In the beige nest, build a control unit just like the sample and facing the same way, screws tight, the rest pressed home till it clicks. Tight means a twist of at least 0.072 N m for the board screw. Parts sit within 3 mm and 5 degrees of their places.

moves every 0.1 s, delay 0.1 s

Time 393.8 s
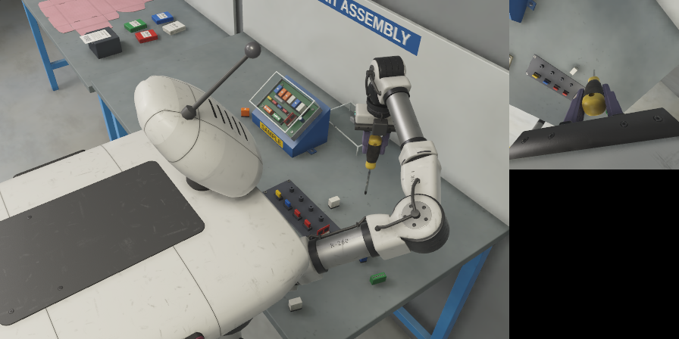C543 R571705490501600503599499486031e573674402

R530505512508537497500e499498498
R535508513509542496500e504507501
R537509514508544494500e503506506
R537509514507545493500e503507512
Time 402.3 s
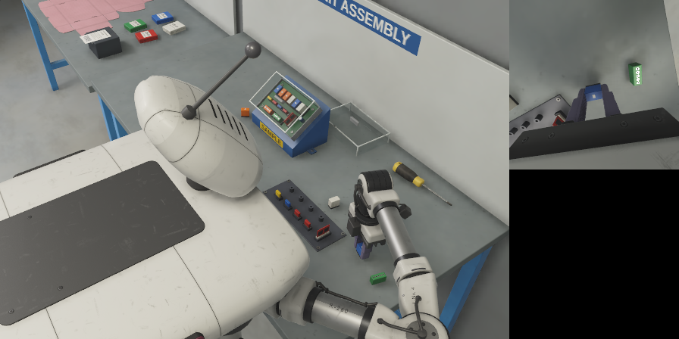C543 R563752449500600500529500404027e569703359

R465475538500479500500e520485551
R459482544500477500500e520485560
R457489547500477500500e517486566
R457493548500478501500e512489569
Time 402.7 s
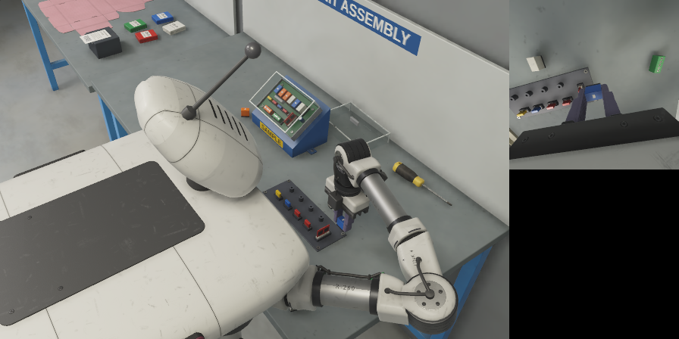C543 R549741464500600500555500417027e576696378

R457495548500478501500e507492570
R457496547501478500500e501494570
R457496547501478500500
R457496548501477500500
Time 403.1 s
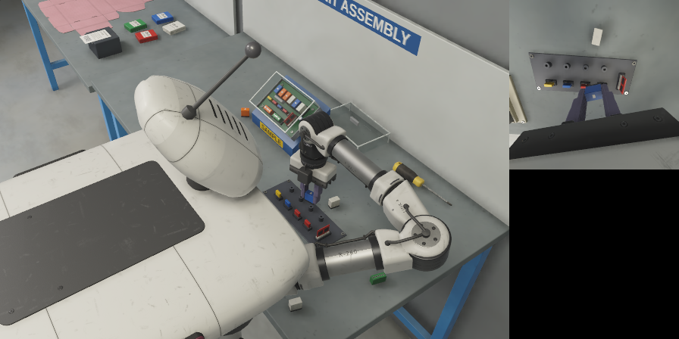C543 R530739484500600499580500439027e579692409

R456496549501477500500
R456497548500478500500
R457496548500478500500
R458496548501478501500e470503558
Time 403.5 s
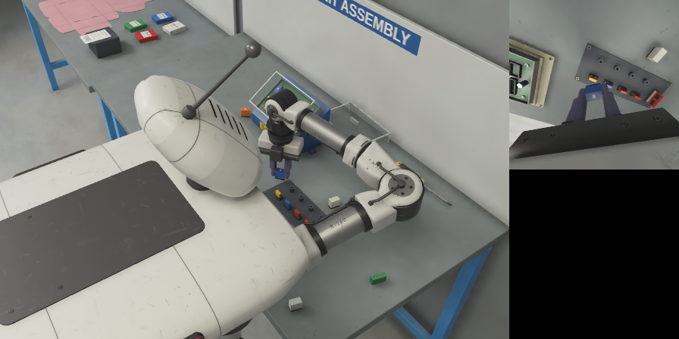C543 R511737505500600499595500470027e571689439

R457496549501478501500e466505555
R457497548501477500500e461504552
R457497548501477500500
R458496549501478500500
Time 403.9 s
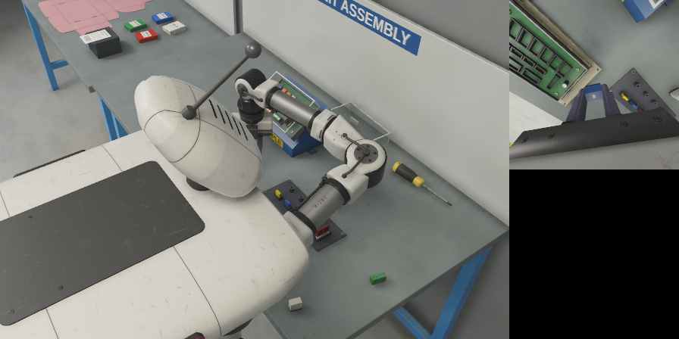C543 R492735525500600499600500503027e556690463

R458497549501478500500
R458500549501478500500
R461507545501479500500
R467515539501481500500
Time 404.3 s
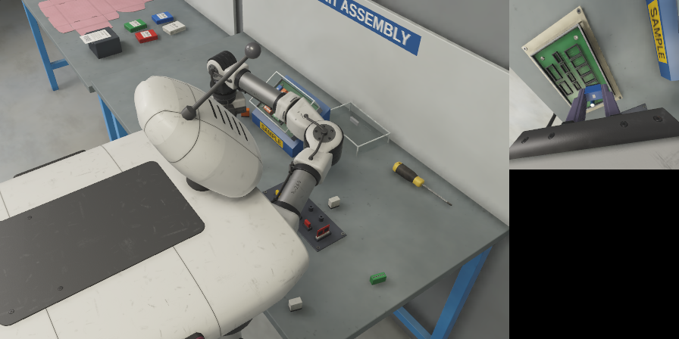C543 R472734545500600499593501536027e534691481

R478518527501487500500
R491516514501493500500
R499510505
hold
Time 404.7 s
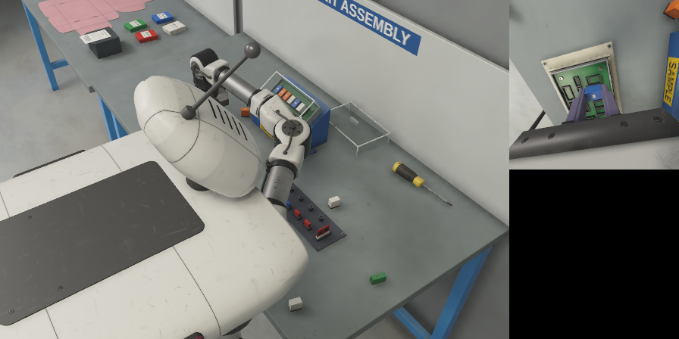C543 R462740557500600500584500554027e519695488

R501502500
R501501500
hold
hold
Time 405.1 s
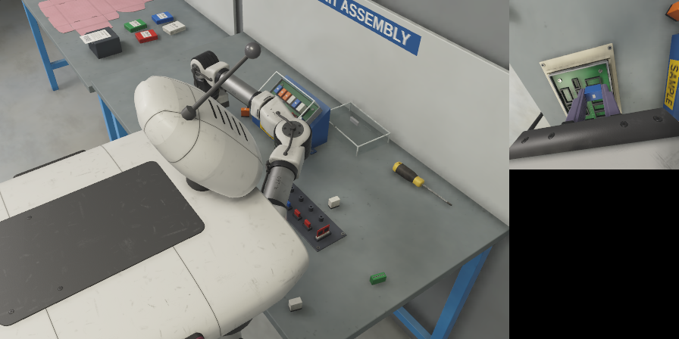C543 R462741557500600500584500554027e520696488

hold
R500505499
R500510497
R500513497
R500514499
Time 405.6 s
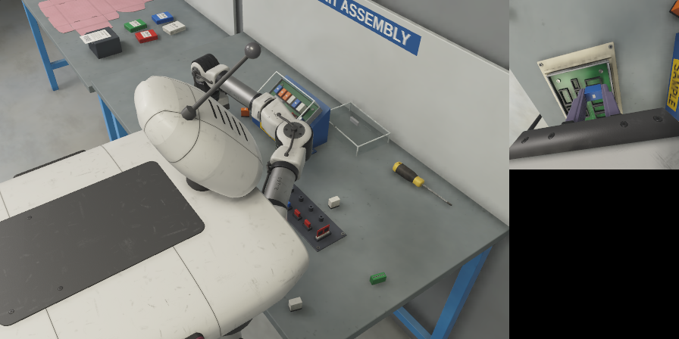C543 R462744557500600500584500554027e520697488

R500512500
R500508500
R500506500
R500507500
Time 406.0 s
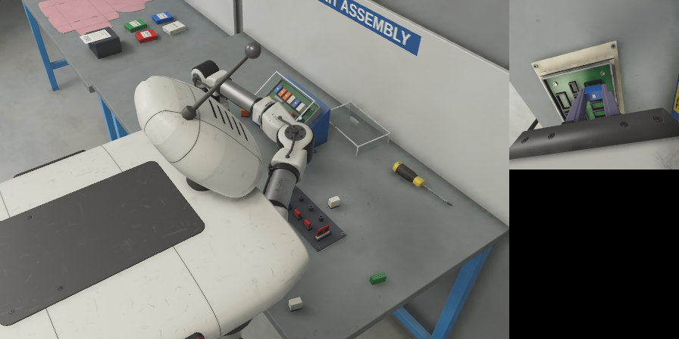C543 R462749556500600500584500554027e521699488

R500507500
R500508500
R500509500
R500510500
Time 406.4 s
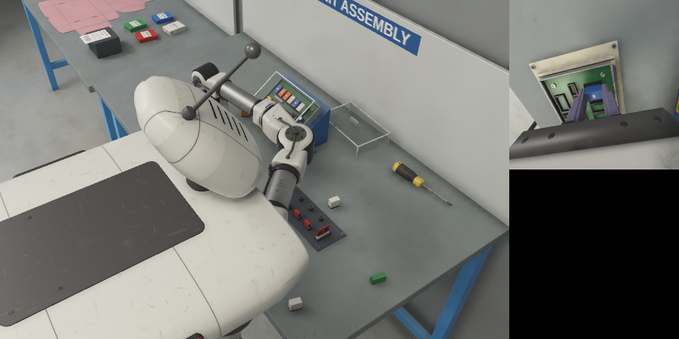C543 R462750556500600501584500554027e522700489

hold
hold
R500503500
R500501500499500500514
R500500500499500500506
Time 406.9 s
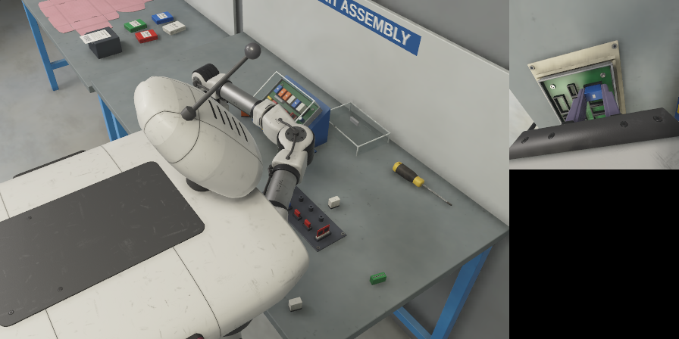C543 R462751556500600500584500554027e522700489

hold
hold
hold
hold
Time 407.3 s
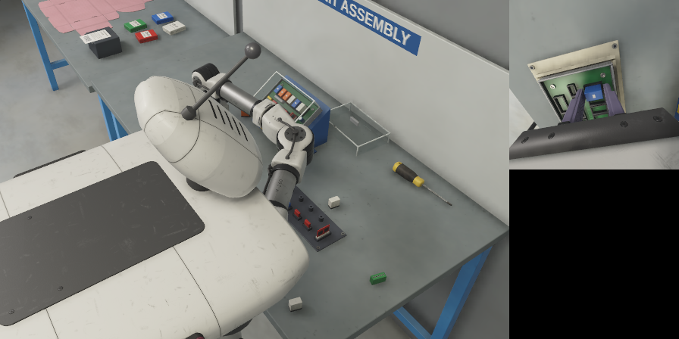C543 R462751556500600500584500554033e521700489

R500498500
R500487500
R502474499
R513468491
R526468482500501500500
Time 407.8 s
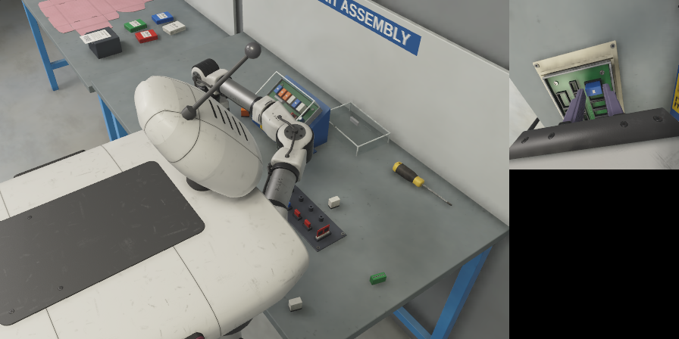C543 R462746556500600500584500554033e521698488

R540478473500502500500
R546489466500502500509e550496472
R550497464500502500500e552501467
R551500463499502500500e549503464
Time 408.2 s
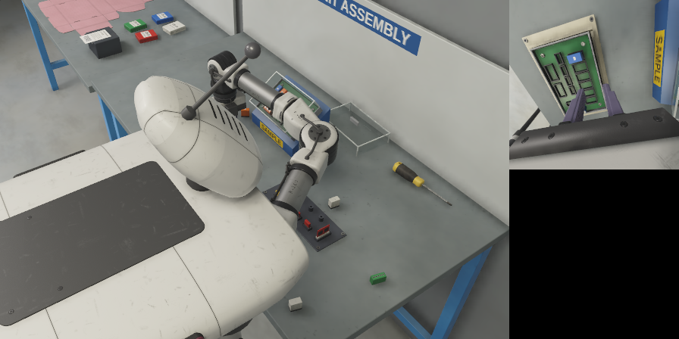C543 R477736546500600500585500552033e537693479

R551501463499502500500
R551501463499502500500
R550501463499502500500
R550502463499502500500
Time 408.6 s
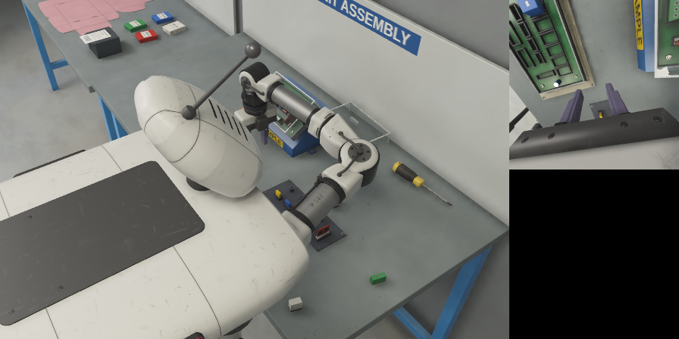C543 R499736530500600501587500550042e558693462

R551502464499502500500e530491447
R551502464499502500500e526490445
R551501463499503500500
R550502463
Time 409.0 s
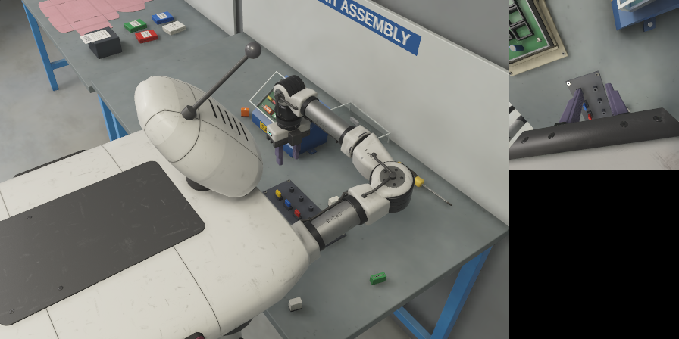C543 R521736515500600500588500547042e571692440

R550504464500502500500
R548508466500502500500
R540515471499502500500
R529521479
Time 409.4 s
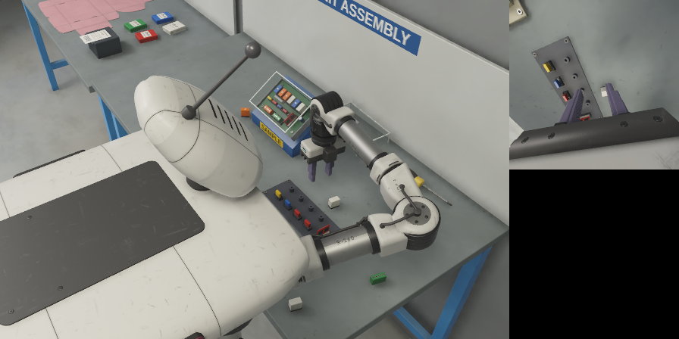C543 R543738500500600501590500544042e579695417

R516518489
R506511496
R501505499500501499500
R500502500
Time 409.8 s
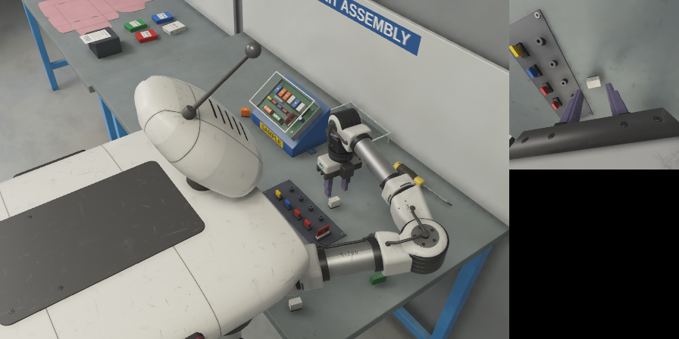C543 R551745494500600500590501543042e581700409

R500500500500500500500
R500500500
hold
hold
R499511500
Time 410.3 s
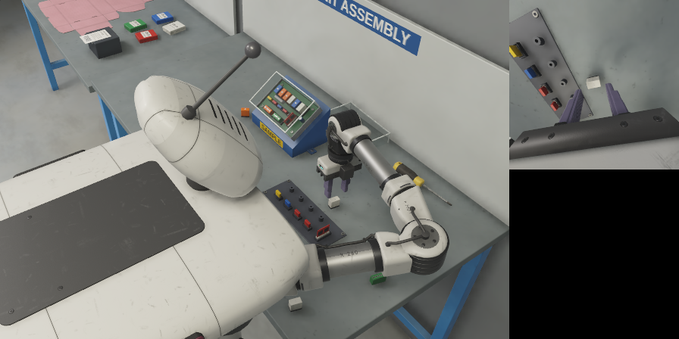C543 R551746494500600500590500543042e581700409

R498522500
R499525500
R500522500
R500514500
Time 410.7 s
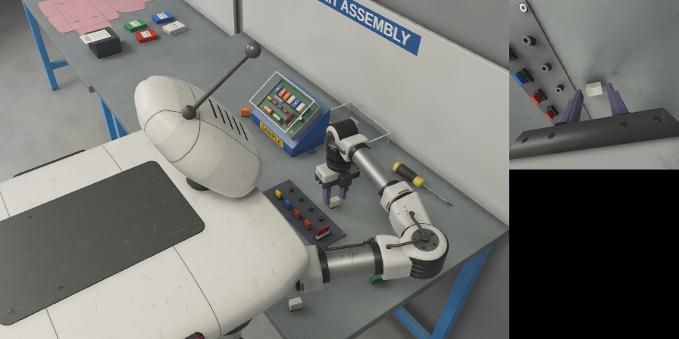C543 R551754494500600500590500543042e581703409

hold
R500501500
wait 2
R500500500500500500460
R500500500500500500460
R500500500500500500460
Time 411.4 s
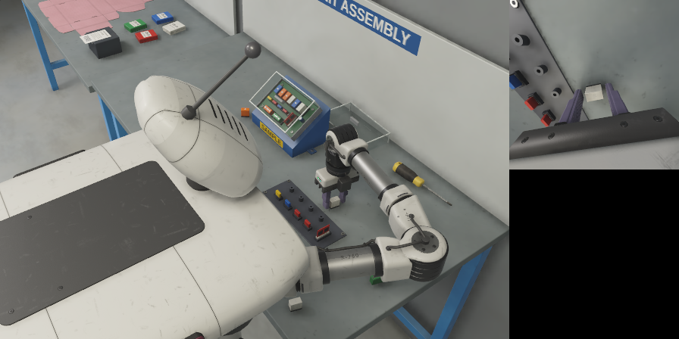C543 R551757494500600500590500543042e581705408

R500500500500500500462
hold
hold
R500498500
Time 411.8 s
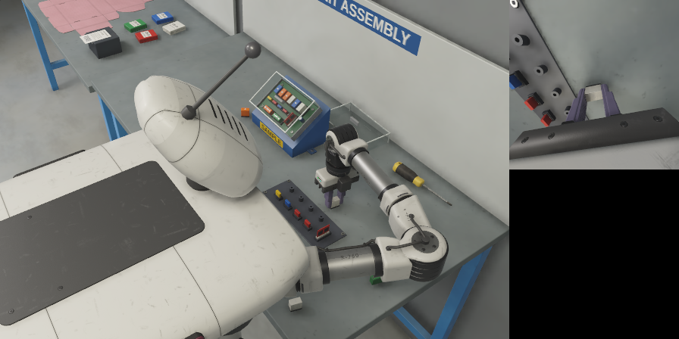C543 R551757494500600500590500543027e581705408

R500496500
R497490502
R493481504
R482476511500499500500e497490520
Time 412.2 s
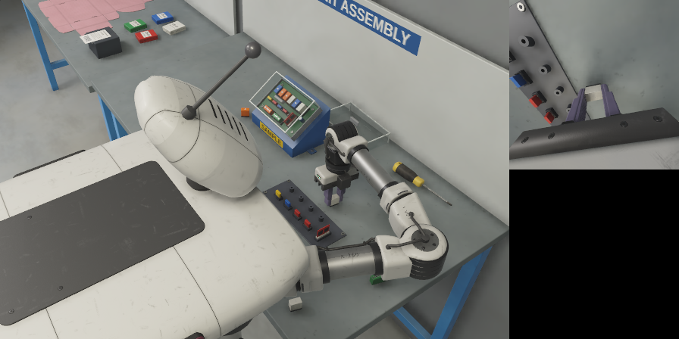C543 R550754494500600500590500543027e581704409

R466475521500498500500
R454479529500497500500
R449484533500497500500
R447488533
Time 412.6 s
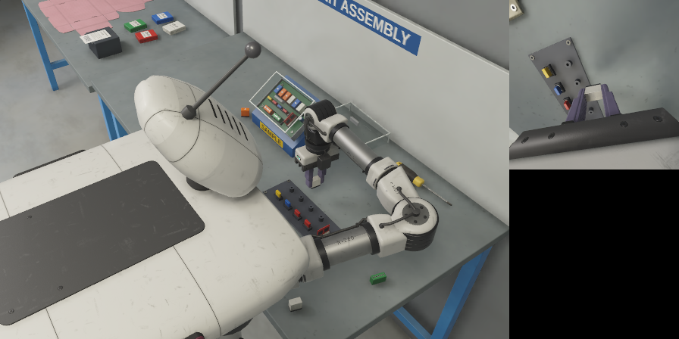C543 R534744504500600500589500546027e579698422

R446490533500498500500
R445491534501497500500
R446491534501497500500
R447491533500497501500
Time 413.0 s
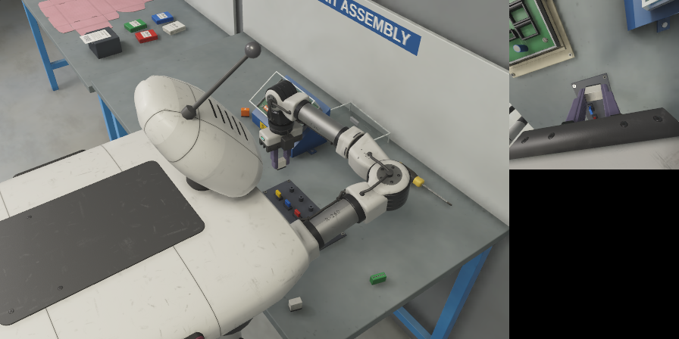C543 R511739518500600500587500549027e569692446

R446491534
R446493534501498500500
R446495534501497500500
R450501531501497500500
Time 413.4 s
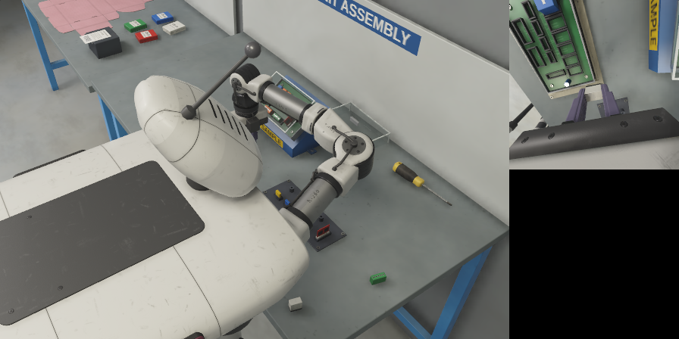C543 R487736532500600499586500552027e553689466

R459511525501498500500
R473516517
R488514509
R497508503
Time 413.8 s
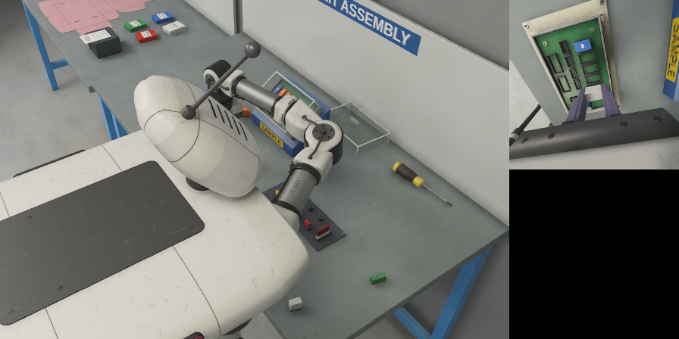C543 R472740542500600500584500554027e537690479

R500504500
hold
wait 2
R500500500500499500500
hold
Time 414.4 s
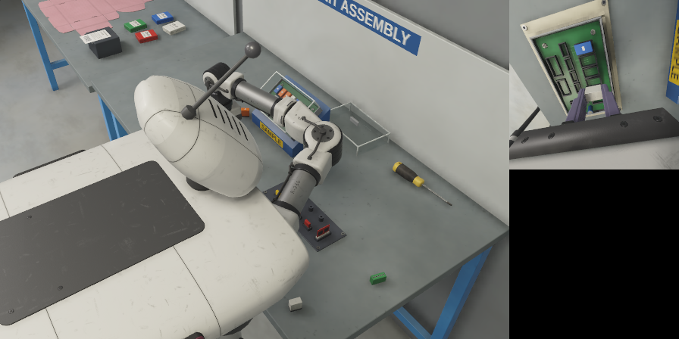C543 R471742542500600500584500554027e537692479

hold
R500510500e501509502
R499518500
R499517500
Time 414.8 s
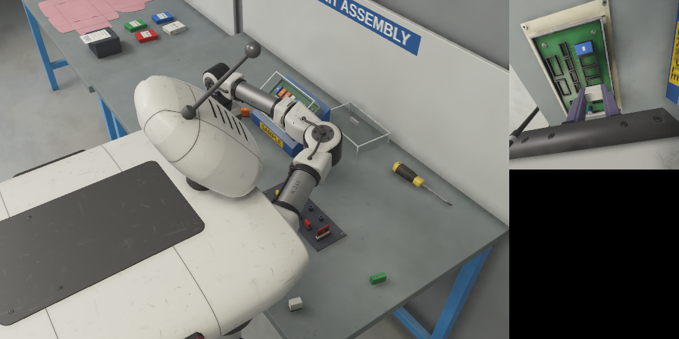C543 R471743542500600500584500555027e537693480

R500510500
R500506500
R500506500
R500507500
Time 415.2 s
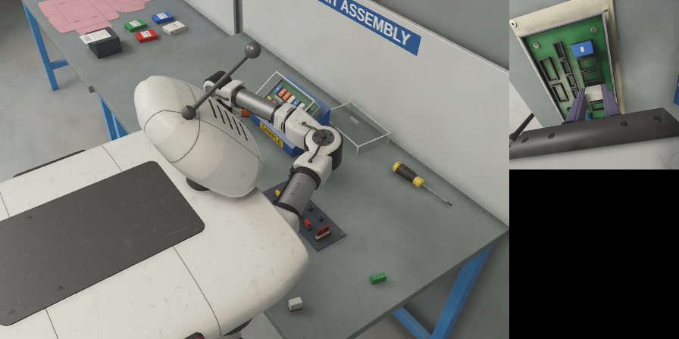C543 R471749542500600500584500555027e537696480

R500507500
R500508500
R499509500499500500500
R499508500
